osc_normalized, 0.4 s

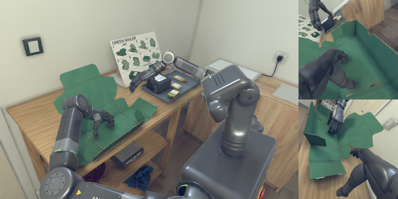R 592 -257 958, 5 7 -100, 52 85 9, 96, tips 15 -21 118, 21 114 119, 4 115 120, -12 116 116, -28 112 97. L 562 40 877, -9 -3 -100, -7 100 -2, 77, tips 15 0 124, 21 -92 125, 4 -92 125, -12 -93 122, -28 -94 107. Base. Camera 10 451 1531, 50 -66 -56, -75 -65 9

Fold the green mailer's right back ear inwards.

[0.380, -0.140, -0.264, -0.082, 0.056, 0.199, -1.00, 0.000, 0.000, 0.000, 0.000, 0.000, 0.000, 0.000, 0.000, 0.000, 0.000, 0.000, 0.000, 0.000, 0.000, 0.000, 0.002, 0.001, -0.002, 0.000, 0.000, 0.000, -0.55, 0.000, 0.000, 0.000, 0.000, 0.000, 0.000, 0.000, 0.000, 0.000, 0.000, 0.000, 0.000, 0.000, 0.000, 0.000, 0.000, 0.000, 0.000]
